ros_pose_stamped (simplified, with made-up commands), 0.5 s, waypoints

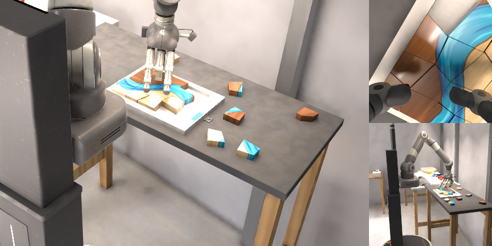R 517 69 64, -2 1 -100, -85 -52 1, 47, tips 0 -36 158, 30 125 157, 0 34 160, -30 124 157. Base. Camera -679 -729 926, 70 40 -59, 55 -83 9
pose: {position: {x: 0.5170, y: 0.0686, z: 0.0645}, orientation: {x: -0.872, y: 0.490, z: 0.010, w: 0.001}}
gripper: {position: 0.0468}
thumb: {thumb_x: 0.0000, thumb_y: -0.0362, thumb_z: 0.1580}
index: {index_x: 0.0303, index_y: 0.1248, index_z: 0.1568}
middle: {middle_x: 0.0000, middle_y: 0.0339, middle_z: 0.1605}
ring: {ring_x: -0.0303, ring_y: 0.1243, ring_z: 0.1570}
base: {forward: 0.0000, left: 0.0000, turn_left: 0.000}

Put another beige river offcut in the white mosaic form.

pose: {position: {x: 0.6451, y: 0.1221, z: 0.0634}, orientation: {x: -0.976, y: 0.218, z: 0.004, w: 0.001}}
gripper: {position: 0.0467}
thumb: {thumb_x: 0.0000, thumb_y: -0.0361, thumb_z: 0.1581}
index: {index_x: 0.0303, index_y: 0.1246, index_z: 0.1569}
middle: {middle_x: 0.0000, middle_y: 0.0340, middle_z: 0.1604}
ring: {ring_x: -0.0303, ring_y: 0.1236, ring_z: 0.1576}
